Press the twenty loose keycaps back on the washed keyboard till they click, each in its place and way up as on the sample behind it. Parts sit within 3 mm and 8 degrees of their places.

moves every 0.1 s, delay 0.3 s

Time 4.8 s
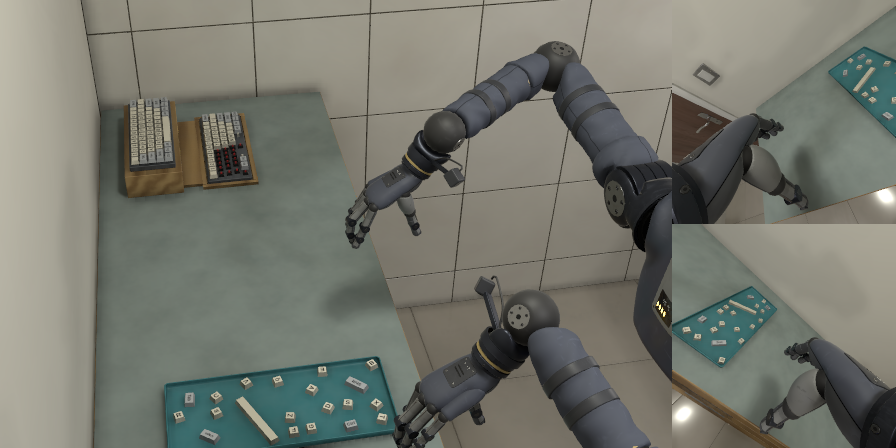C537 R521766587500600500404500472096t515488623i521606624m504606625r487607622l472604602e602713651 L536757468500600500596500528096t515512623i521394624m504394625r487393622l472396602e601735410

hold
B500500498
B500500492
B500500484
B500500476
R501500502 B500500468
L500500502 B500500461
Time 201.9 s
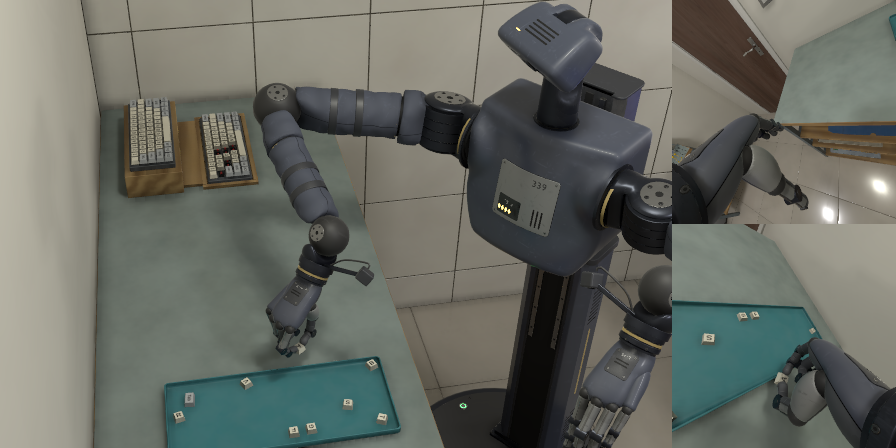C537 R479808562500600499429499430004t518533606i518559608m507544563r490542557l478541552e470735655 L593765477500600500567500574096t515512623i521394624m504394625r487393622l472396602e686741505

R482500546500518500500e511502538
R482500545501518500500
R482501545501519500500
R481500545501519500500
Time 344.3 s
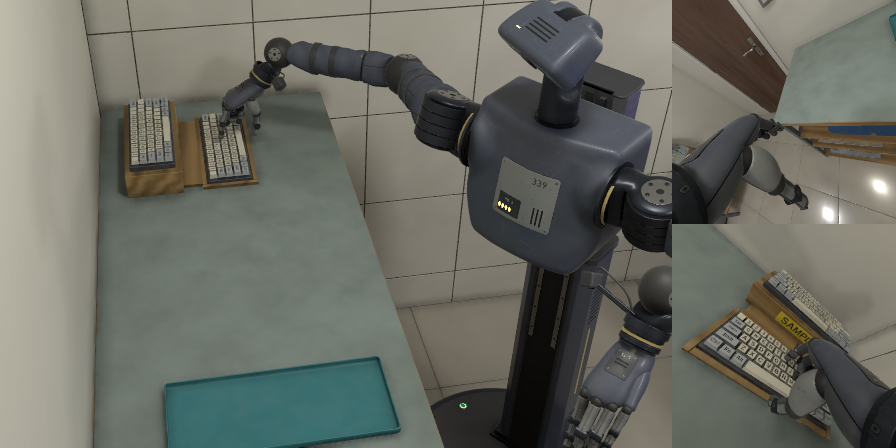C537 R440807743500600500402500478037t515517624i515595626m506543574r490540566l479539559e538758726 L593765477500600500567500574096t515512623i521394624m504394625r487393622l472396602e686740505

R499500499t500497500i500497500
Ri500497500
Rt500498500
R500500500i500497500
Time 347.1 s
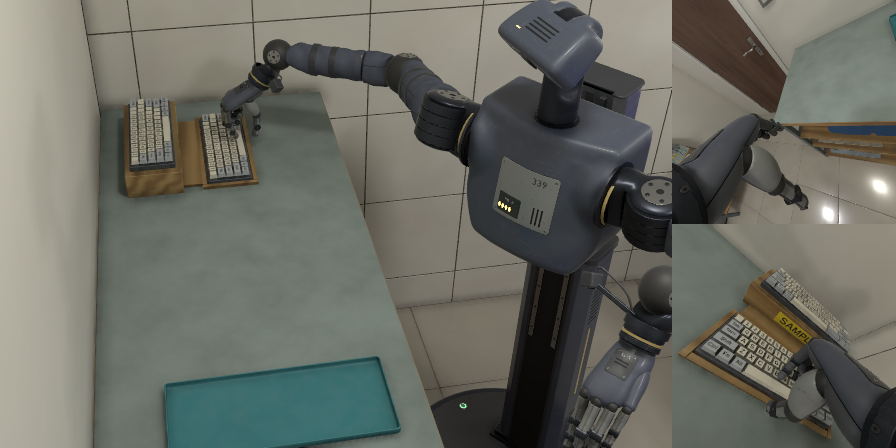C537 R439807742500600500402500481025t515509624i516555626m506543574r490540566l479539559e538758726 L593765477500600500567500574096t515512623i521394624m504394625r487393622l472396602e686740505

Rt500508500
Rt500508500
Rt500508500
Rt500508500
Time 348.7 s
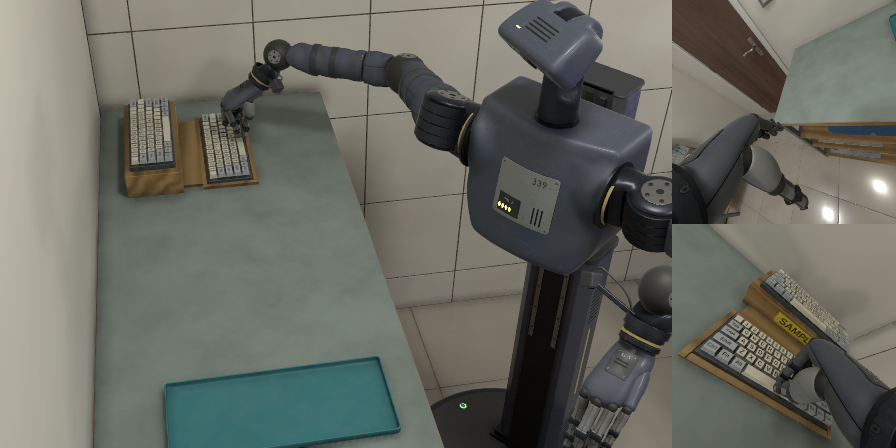C537 R439807742499600500402499481000t515538625i517549625m506543574r490540566l479539559e538758726 L593765477500600500567500574096t515512623i521394624m504394625r487393622l472396602e686740505

R497505501t501508497i501492497m500500497r500500497l500500497
R496509501499499499500t501505499i501495499m500500497
R497508501m500500497r500500497l500501498
R499506500500500500500t501504499i501496499m500500497r500501498
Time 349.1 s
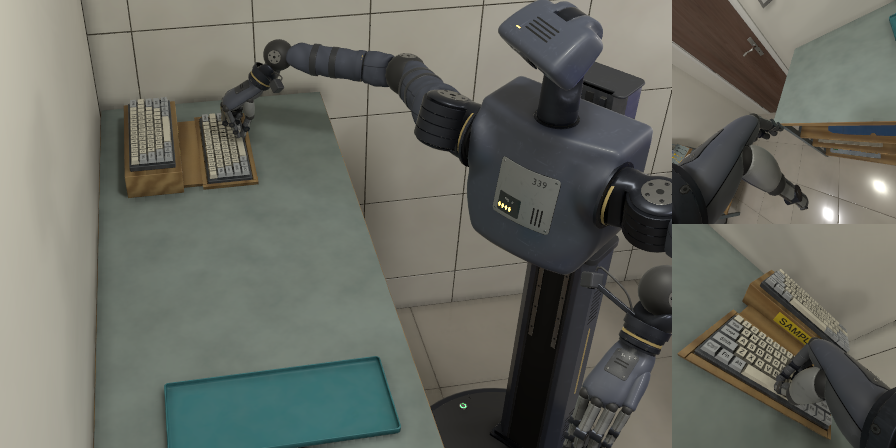C537 R439808742499600500402499481000t515539625i517550625m506543573r490540564l479539558e538758725 L593765477500600500567500574096t515512623i521394624m504394625r487393622l472396602e686740505

R500508500t500502499i500501500m500500499r500501499
R501511500t501504498i501496498m500500501r500500501l500500501
R500515500t501503499
R499516501i500497499m500500502r500500502
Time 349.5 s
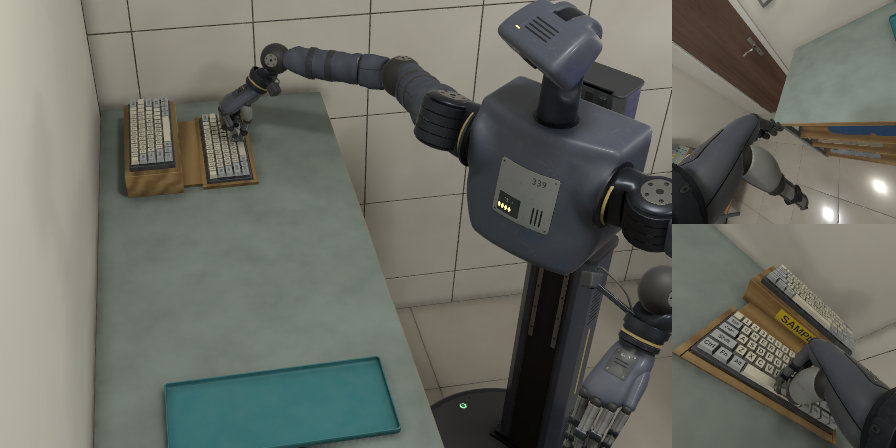C537 R438811742500600499402500481000t514538625i517549625m506543569r490541561l479540555e536759725 L593765477500600500567500574096t515512623i521394624m504394625r487393622l472396602e686740505

R499516502l500499501
R499512502
R499502503m500500501
R499494498l501500501
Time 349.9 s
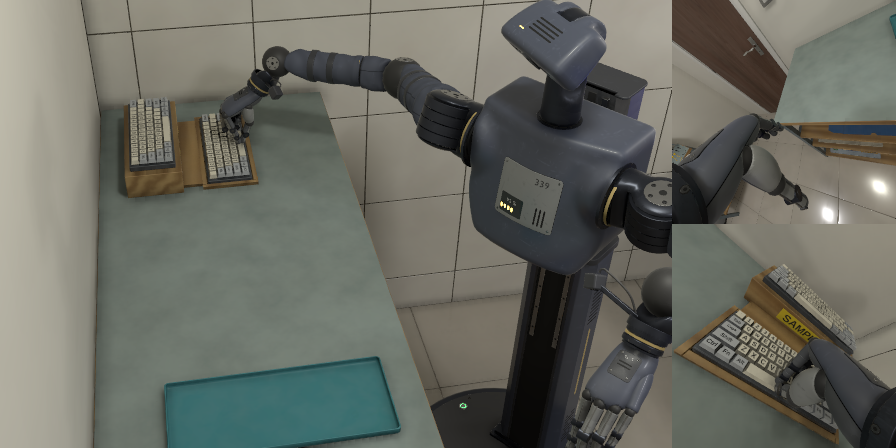C537 R438812742499600500402499481000t513537624i518547624m506543571r490541563l478540557e536760725 L594766477499600500568500574096t515512623i521394624m504394625r487393622l472396602e686740505

R502494484i500501501r500499501
R506495471t501504499m500500501
R509497467t501504499
R507499466
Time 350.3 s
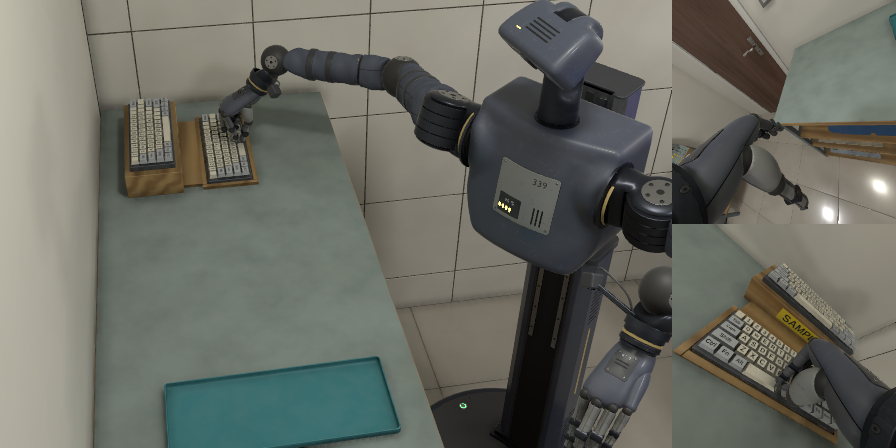C537 R438811741500600499402500481000t514537625i517548625m506543572r490541564l479539558e538759725 L592765478500600500567500574096t515512623i521394624m504394625r487393622l472396602e686740505

R506501467
R505500468
R507500468
R506500470
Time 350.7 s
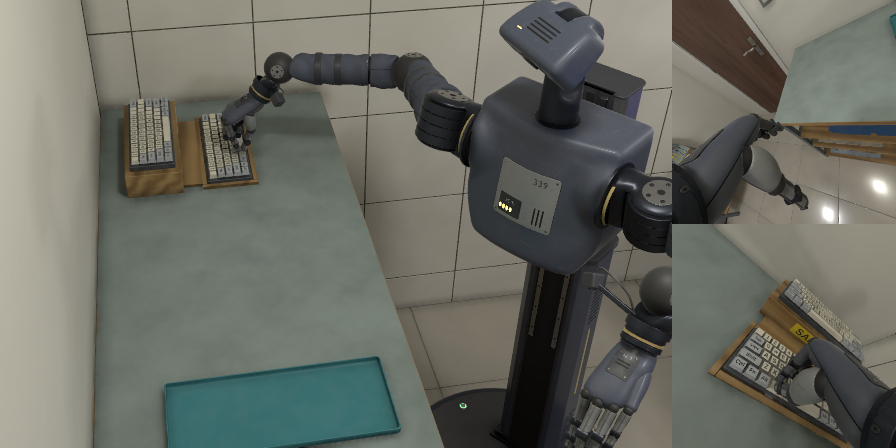C537 R441810726500600500402500481000t514539624i517551625m506543573r491540564l479539558e544757727 L593765477500600500567500574096t515512623i521394624m504394625r487393622l472396602e686740505

R504501483
R501505496m500500499
R499509501
R499511501
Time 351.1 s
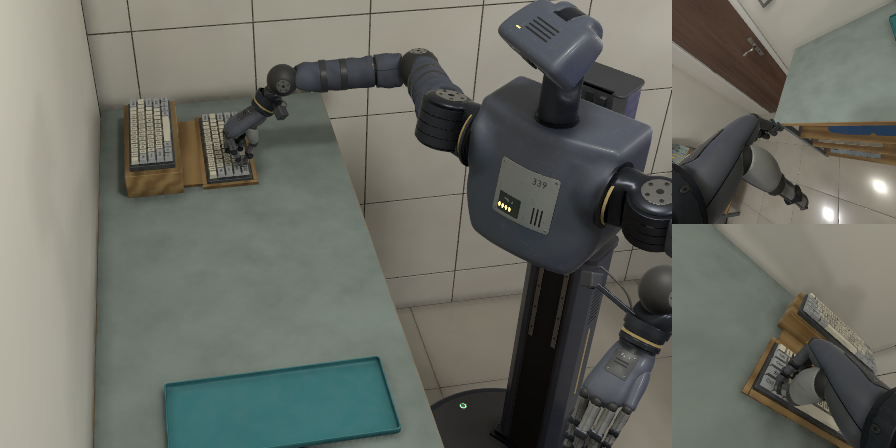C537 R444810713500600500402500481000t514539624i517551625m506543573r491540564l479539558e546755727 L593766477500600500567500574096t515512623i521394624m504394625r487393622l472396602e686740505

R500513500i500495498
R500516500
R499516501i501495499
R499512502
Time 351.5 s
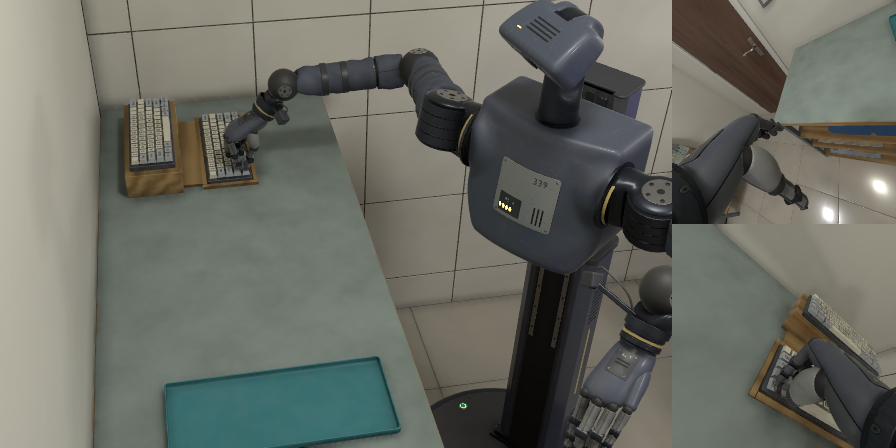C537 R444811713499600499402499481000t513539624i517551625m506543572r491540564l479539558e546756727 L593765477500600500568500574096t515512623i521394624m504394625r487393622l472396602e686740505

R499502502
R496494503
R487493504
R483495504
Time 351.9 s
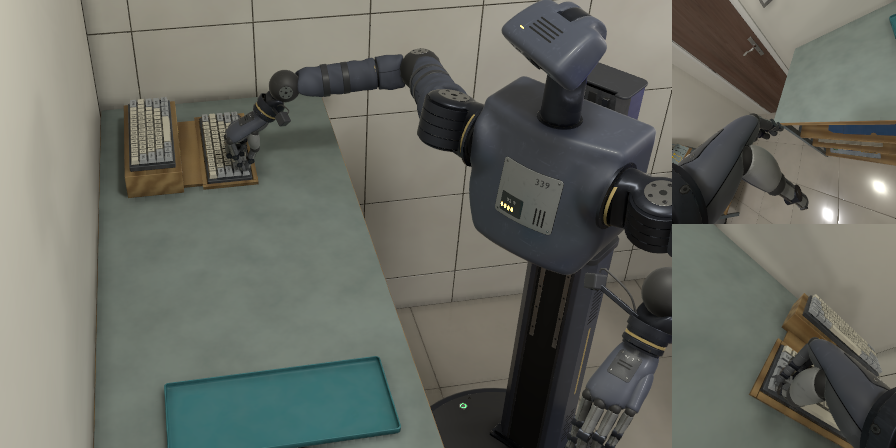C537 R444811713500600500402500481000t513539624i517549625m506543572r491540564l479539558e545755727 L593766477500600500567500574096t515512623i521394624m504394625r487393622l472396602e686740505

R489500503i499500500
R496504501
R500508501
R501511500i501495498
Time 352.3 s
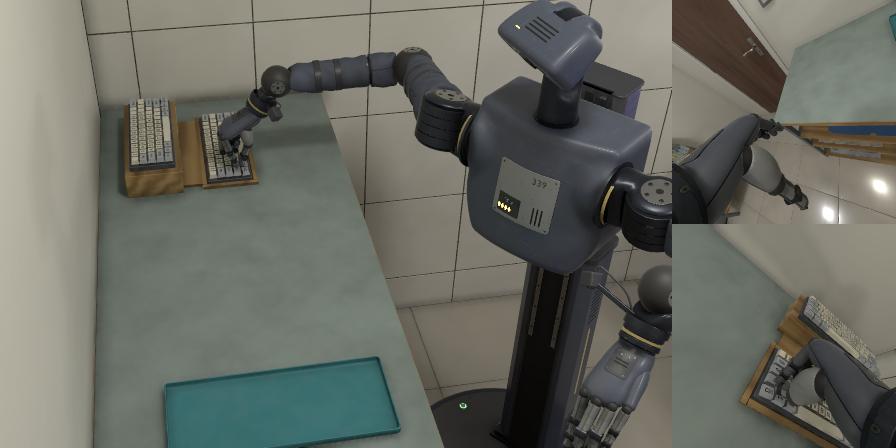C537 R439810714500600499402500481000t514538625i517549625m506543572r491540564l479539558e541754727 L593765477500600500567500574096t515512623i521394624m504394625r487393622l472396602e686740505

R501515500
R499516501
hold
R499512501
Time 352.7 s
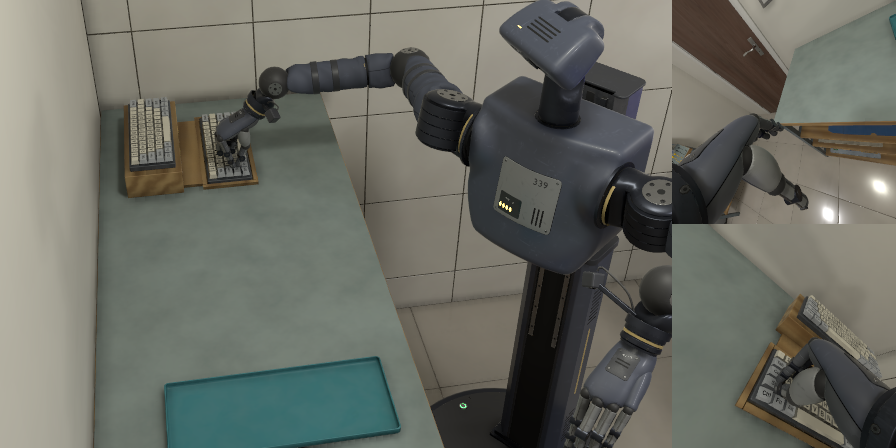C537 R439812714499600499402499481000t513538625i517549625m506543572r491540564l479539558e540755727 L593765477500600500567500574096t515512623i521394624m504394625r487393622l472396602e686740505

R499502502e502503500
R499495504
R498494510
R498495515i500500501
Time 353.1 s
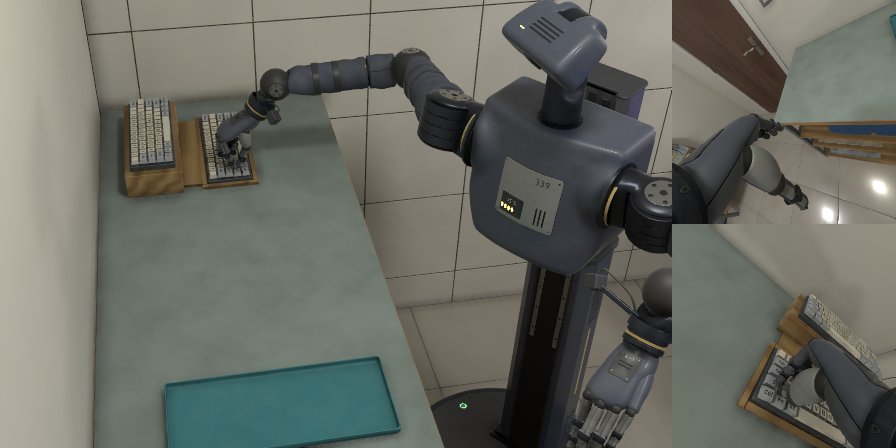C537 R439812714500600500402500481000t513538624i517549625m506543572r491540564l479539558e540755727 L593766477500600500568500574096t515512623i521394624m504394625r487393622l472396602e686740505

R498497516
R497499514
R497502509
R499505503
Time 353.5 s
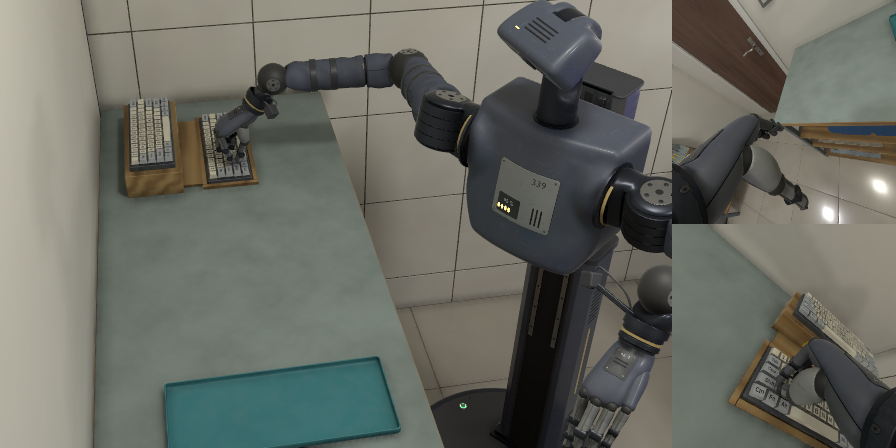C537 R438810719500600499402500481000t514538625i517550625m506543572r491540564l479539558e540755726 L593765477500600500567500574096t515512623i521394624m504394625r487393622l472396602e686740505

R500508500
R501510499i500496498
R500513500
R500516500
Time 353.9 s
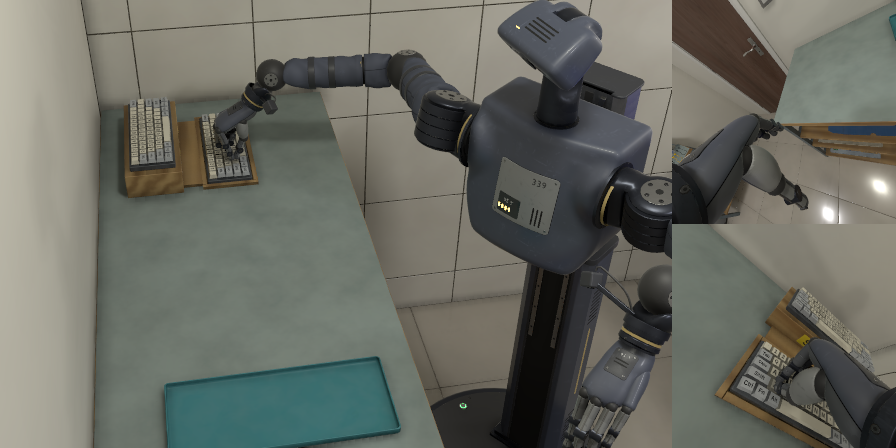C537 R437811722500600499402500481000t514538625i517550625m506543572r491540564l479539558e539756726 L593765477500600500567500574096t515512623i521394624m504394625r487393622l472396602e686740505

R500515501
R500512502
R499502502
R499494504
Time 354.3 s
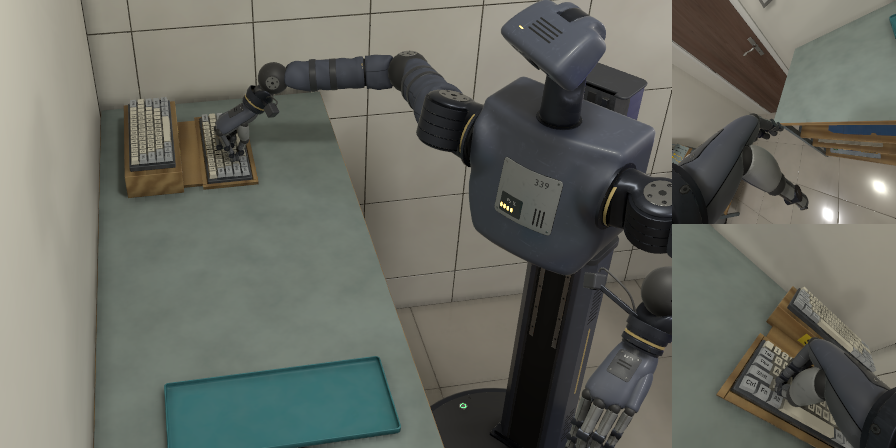C537 R437812722499600500402499481000t512538624i517548624m506543572r491540564l479539558e539757726 L594766477499600500568500574096t515512623i521394624m504394625r487393622l472396602e686740505

R498493512i499502501
R498495516m500500501
R499499509t502504499i500502501l500500501
R499504502t502504499
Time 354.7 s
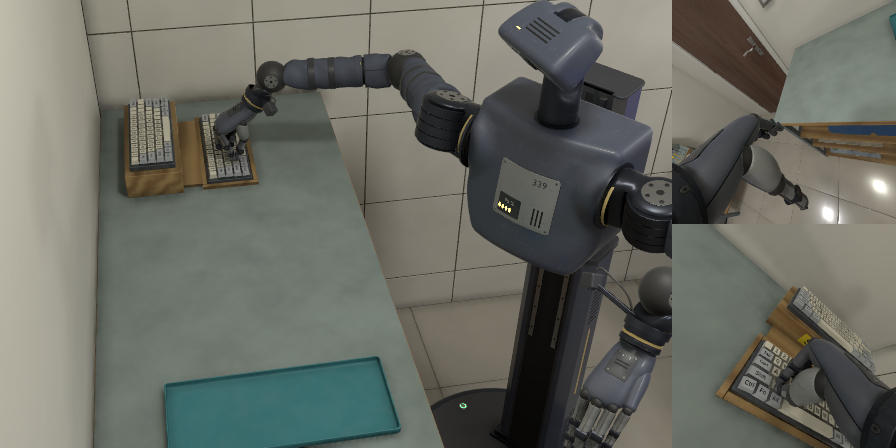C537 R436811723500600500402500481000t513537625i517547624m506543572r491540564l479539558e539756726 L592765477500600500567500574096t515512623i521394624m504394625r487393622l472396602e686740505

R499509500i500499500
R500511500l500500499
R501513500
R500516501
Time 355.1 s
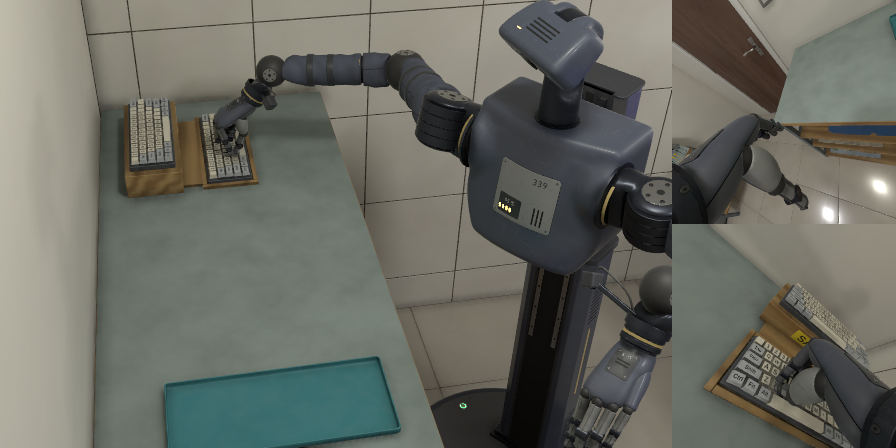C537 R436811727500600499402500481000t514538625i517550625m506543573r491540564l479539559e538756726 L593765477500600500567500574096t515512623i521394624m504394625r487393622l472396602e686740505

hold
R500513502
R500503502
R500495502
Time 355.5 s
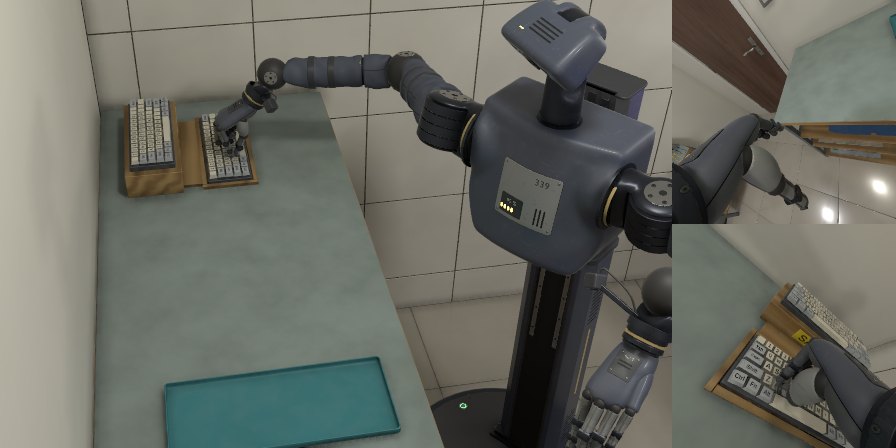C537 R436811726499600499402499481000t513538624i517550625m506543573r491540564l479539558e537757726 L594766477499600500568500574096t515512623i521394624m504394625r487393622l472396602e686740505

R500493501
R501495500
R501497499m500500499
hold
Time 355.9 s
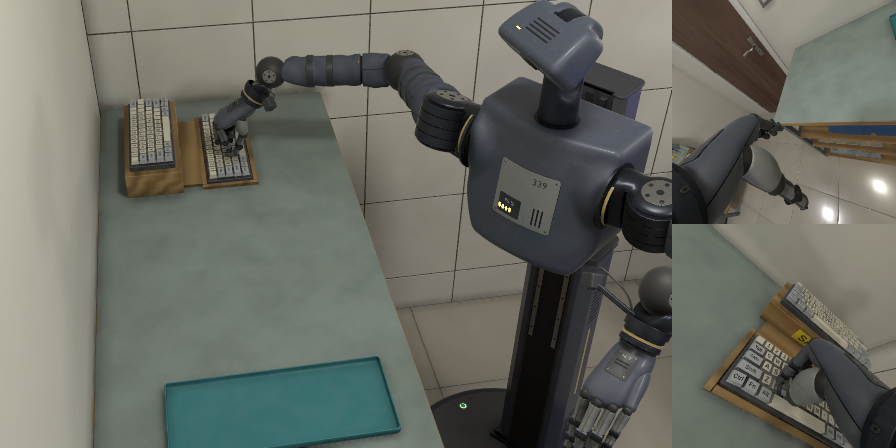C537 R436810727500600500402500481000t514538624i517550625m506543573r491540564l479539558e538755726 L592765477500600500567500574096t515512623i521394624m504394625r487393622l472396602e686741505

hold
hold
hold
hold
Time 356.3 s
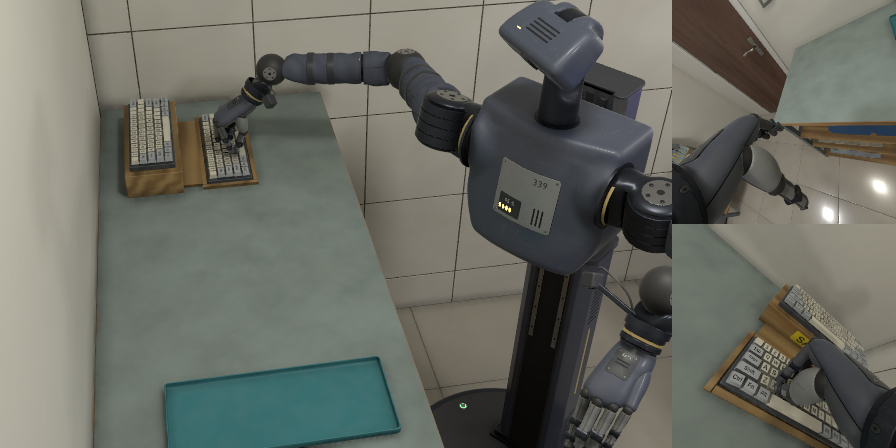C537 R436809727500600499402500481000t514538624i517550625m506543572r491540564l479539558e538755726 L593765477500600500567500574096t515512623i521394624m504394625r487393622l472396602e686740505

R499500509
R498502517
R499503512e498506498
R500505504
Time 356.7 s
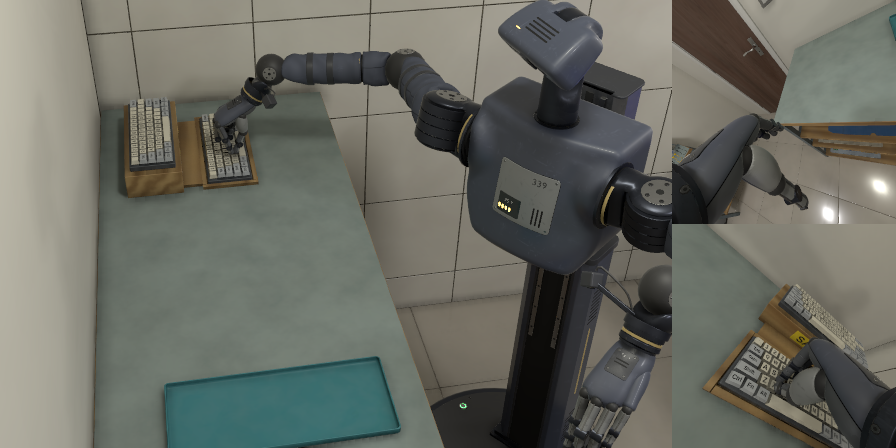C537 R436809727500600499402500481000t514538624i517550625m506543572r491540564l479539558e538755726 L593765477500600500567500574096t515512623i521394624m504394625r487393622l472396602e686740505

R500507501501501500500
R500510500
R500512500
R500515500
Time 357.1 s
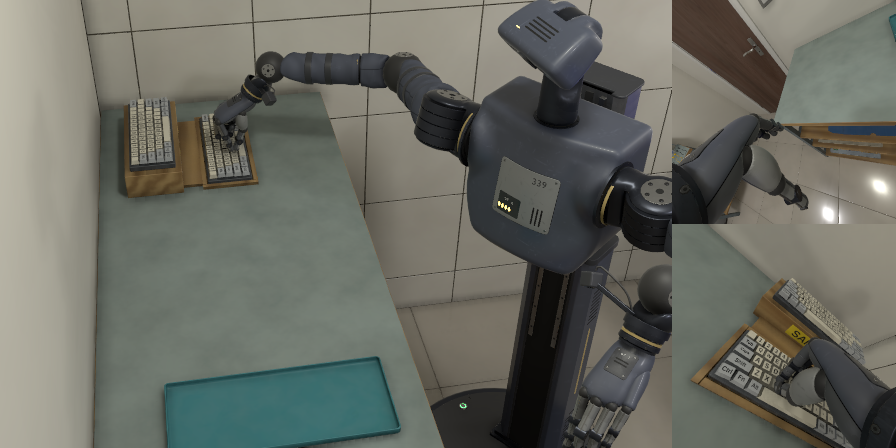C537 R436811732500600499402500481000t514538624i517550625m506543572r491540564l479539558e537757725 L593765477500600500567500574096t515512623i521394624m504394625r487393622l472396602e686740505

R499515501
R499513501
R499504501
R499495503
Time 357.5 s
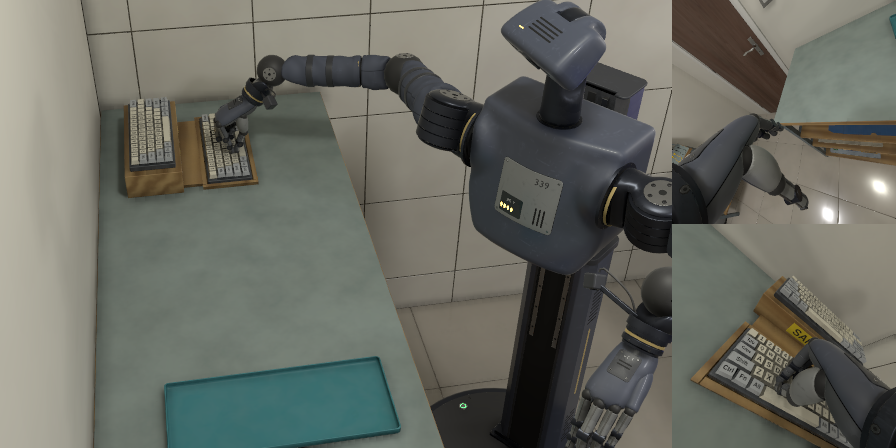C537 R436812731499600500402499482000t513539624i517550625m506543572r491540564l479539558e536758725 L594766477499600500568500574096t515512623i521394624m504394625r487393622l472396602e686740505

R498493510
R498494515
R499498511
R499503504
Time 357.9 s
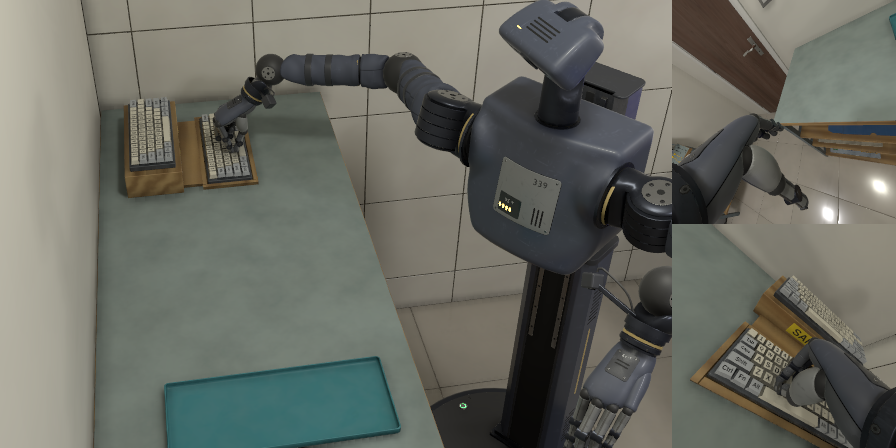C537 R435811732500600500402500482000t514538624i517550625m506543572r491540564l479539558e536757726 L592765477500600500567500574096t515512623i521394624m504394625r487393622l472396602e686740505

R499508501
R500511500
R501512500i501496499
R501515501500500500500
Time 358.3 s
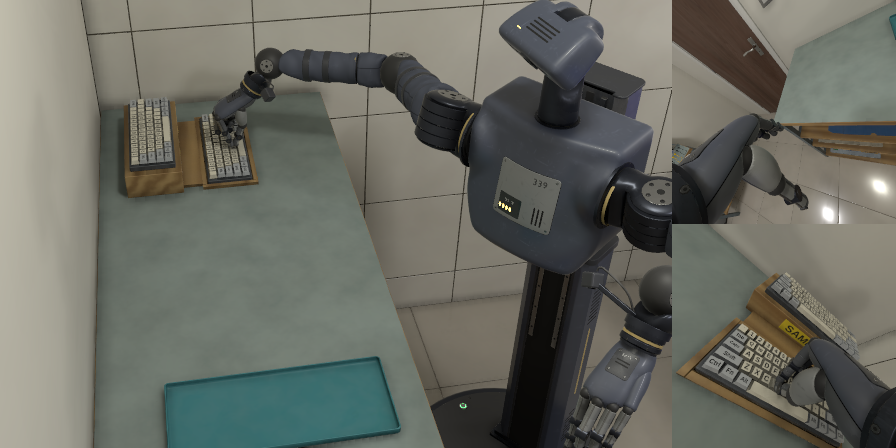C537 R435811736500600500402500482000t514538624i517550625m506543572r491540564l479539558e535757725 L593765477500600500567500574096t515512623i521394624m504394625r487393622l472396602e686740505

R500516501
R500513501
R500504502
R499495503
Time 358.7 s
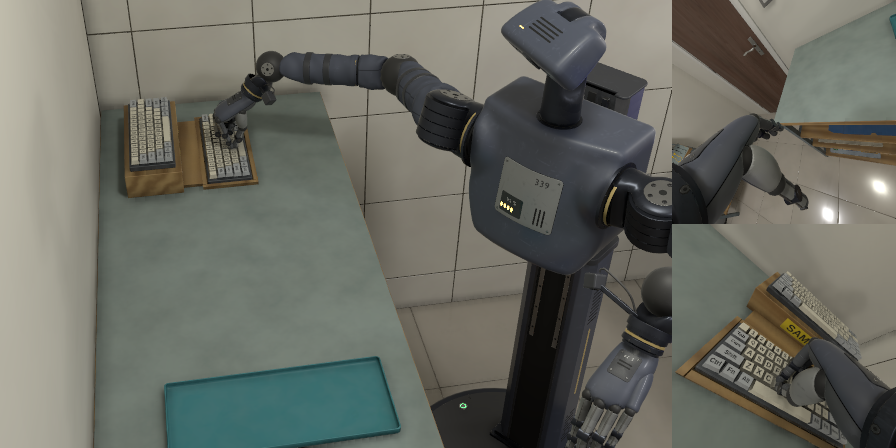C537 R435812736498600500402498482000t513539624i517550625m506543572r491540564l479539558e535758725 L594766477499600500568500574096t515512623i521394624m504394625r487393622l472396602e686740505

R498493510i500499500
R498494515
R499499511
R499503504
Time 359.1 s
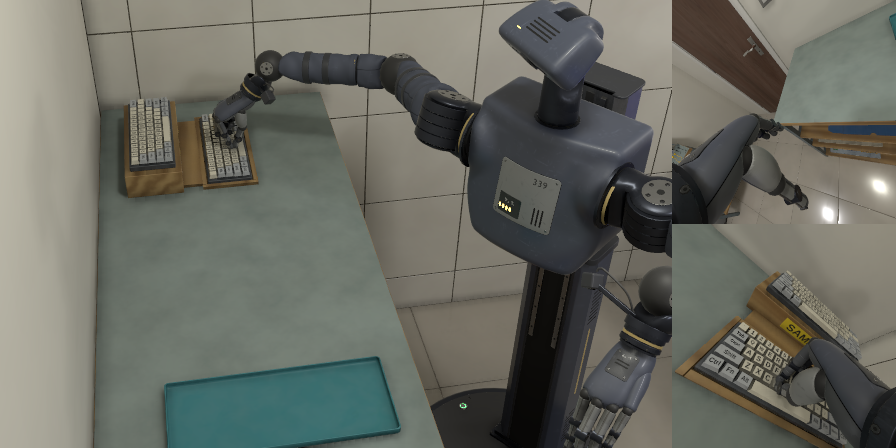C537 R434810738500600500402500482000t514538624i517550625m506543572r491540564l479539558e534757725 L592765477500600500567500574096t515512623i521394624m504394625r487393622l472396602e686740505

R499508501
R500510500
R501512500i500496499
R500515501
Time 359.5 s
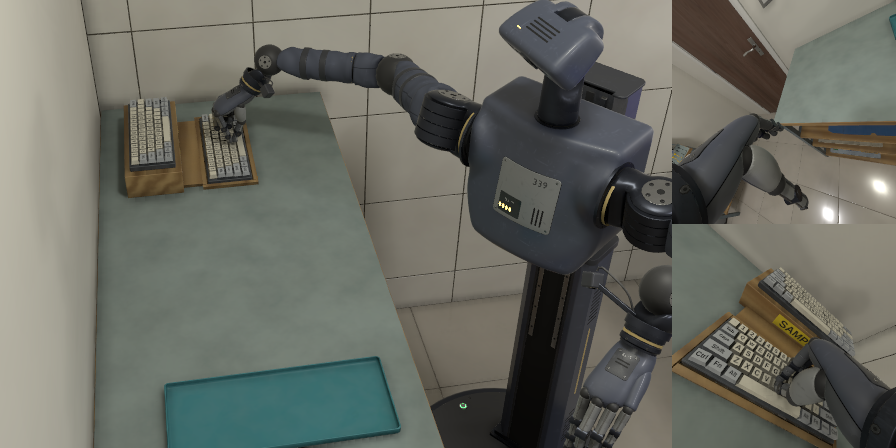C537 R434811741500600500402500482000t514538624i517550625m506543572r491540564l479539558e532758724 L593765477500600500567500574096t515512623i521394624m504394625r487393622l472396602e686740505

R500516501
R500514502
R500504502
R498495501
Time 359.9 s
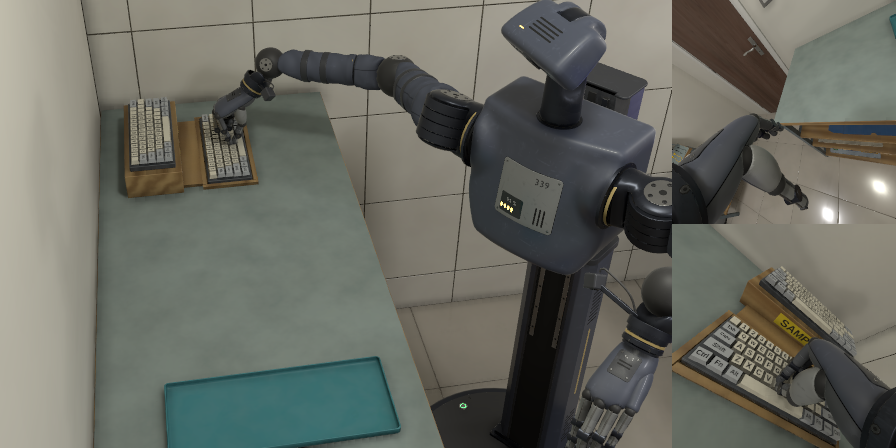C537 R434812740498600500402498482000t513538624i517549625m506543572r491540564l479539558e532759724 L594766477499600500568500574096t515512623i521394624m504394625r487393622l472396602e686740505

R491493495
R486494489
R491499491i500499500
R497503496
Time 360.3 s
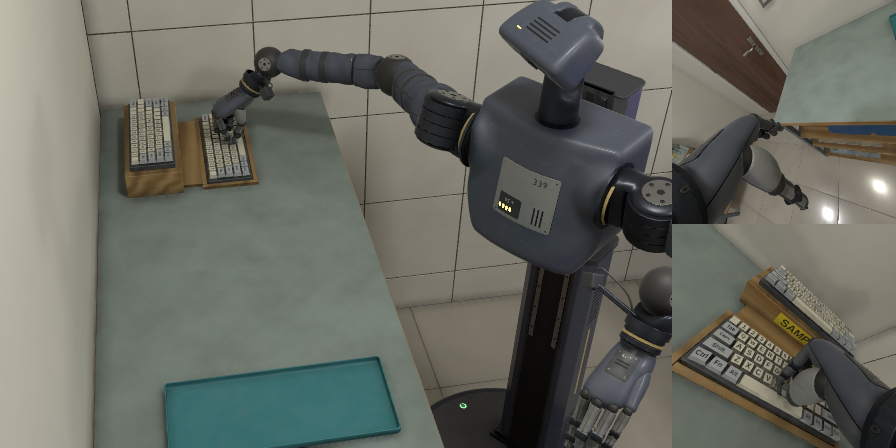C537 R433811741500600500402500482000t514538625i517549625m506543572r491540564l479539558e531757724 L592765477500600500567500574096t515512623i521394624m504394625r487393622l472396602e686740505

R499507500i500499500
R500510501
R500512500i501496499
R500515500
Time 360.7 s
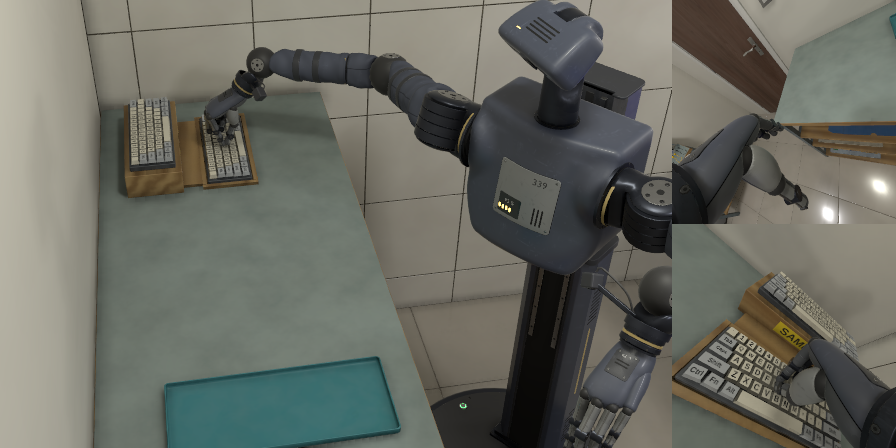C537 R430811737500600500402500482000t514538624i517550625m506543572r491540564l479539558e529757724 L593765477500600500567500574096t515512623i521394624m504394625r487393622l472396602e686740505

R500515501
R500513502
R500504502
R500495500
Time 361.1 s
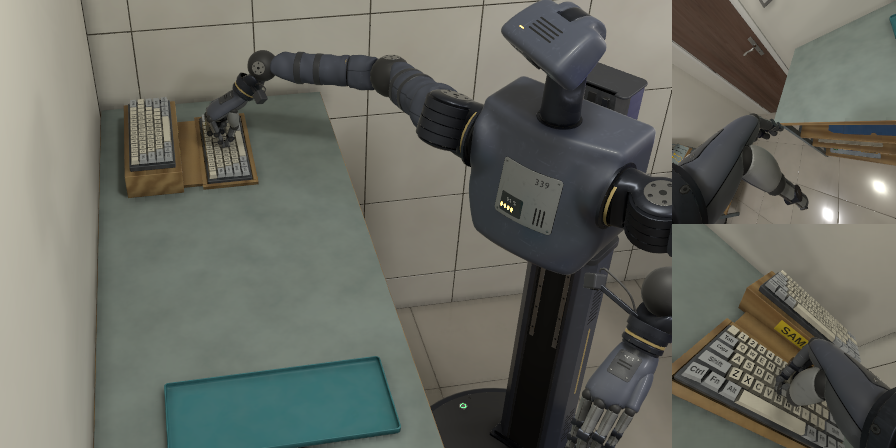C537 R430812737498600500402498482000t513539624i517549625m506543572r491540564l479539558e529758723 L594766477499600500568500574096t515512623i521394624m504394625r487393622l472396602e686740505

R501493492i500499500
R504494484
R504498488
R501503496
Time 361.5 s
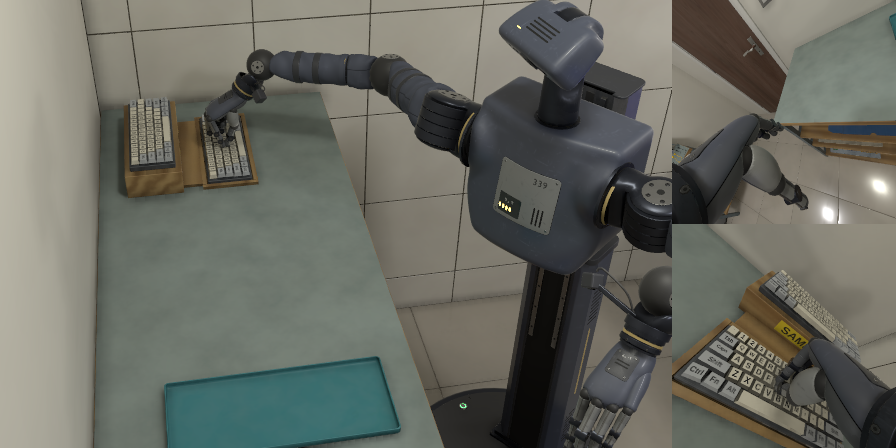C537 R429811737500600500402500482000t514538625i517549625m506543572r491540564l479539558e530757724 L592765477500600500567500574096t515512623i521394624m504394625r487393622l472396602e686740505

R499508500
R499511500
R500512500i500495498
R501514500
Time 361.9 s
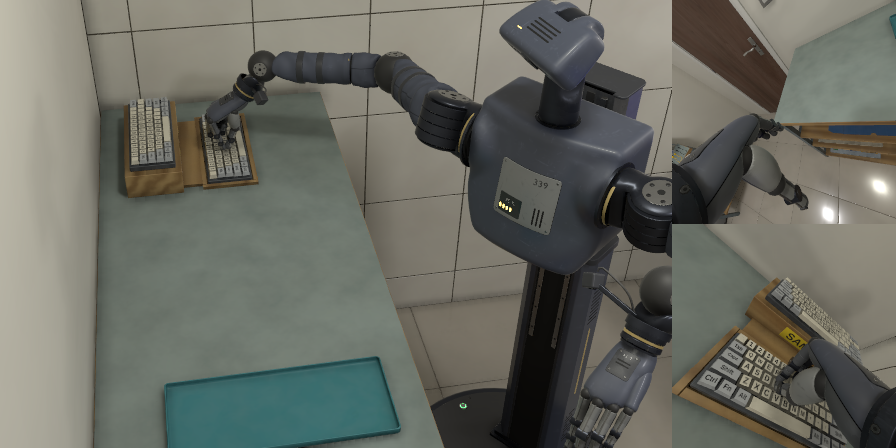C537 R431811733500600500402500482000t514539624i517551625m506543572r491540564l479539558e531757724 L593765477500600500567500574096t515512623i521394624m504394625r487393622l472396602e686740505

R500515501
R499513502
R499504502
R500495502
